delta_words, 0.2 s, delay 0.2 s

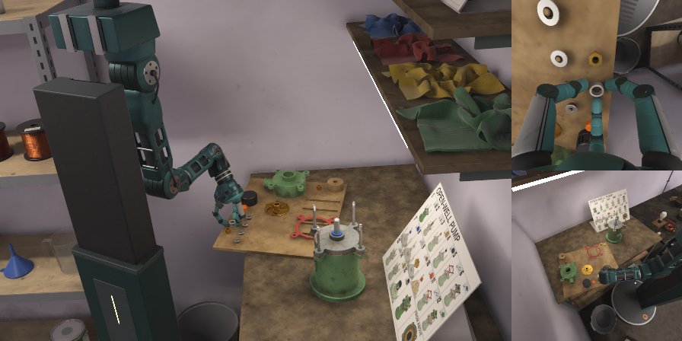R -165 1014 1541, 0 100 0, -69 0 72, 31, tips 0 -24 152, 21 12 152, -20 12 152. Base. Camera 1041, -4 47 88, 100 8 0

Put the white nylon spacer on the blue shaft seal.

R down 1 tipaway 0 close 8t500504500i497498500m504498500 B500500500
